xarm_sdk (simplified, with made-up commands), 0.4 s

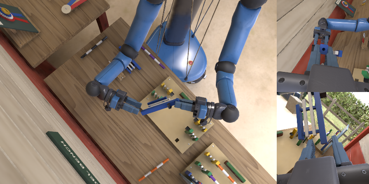R 585 -268 323, 35 93 -6, 66 -21 72, 40. L 562 -93 395, -17 -98 -12, -66 20 -72, 15. Base. Camera 728 -261 1506, -18 -1 -98, -5 100 0
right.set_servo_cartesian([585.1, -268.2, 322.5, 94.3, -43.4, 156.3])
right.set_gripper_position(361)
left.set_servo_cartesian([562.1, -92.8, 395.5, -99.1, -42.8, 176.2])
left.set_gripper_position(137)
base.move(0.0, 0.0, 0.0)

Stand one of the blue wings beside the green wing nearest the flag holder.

right.set_servo_cartesian([538.5, -289.3, 270.7, 108.5, -41.8, 138.5])
right.set_gripper_position(307)
left.set_servo_cartesian([561.5, -99.9, 386.1, -105.1, -45.6, 183.7])
left.set_gripper_position(0)
base.move(0.1, 0.0, 0.0)
